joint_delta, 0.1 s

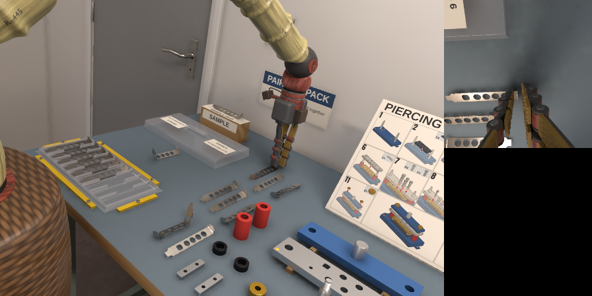R joints 8 49 21 54 -1 55 82, 786 -105 28, 0 -1 -100, 100 0 0, 13. Torso joints 243. Base. Camera -69 -593 485, 70 57 -42, 68 -72 16

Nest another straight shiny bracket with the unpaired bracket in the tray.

R500501500499500501500487 B500500500
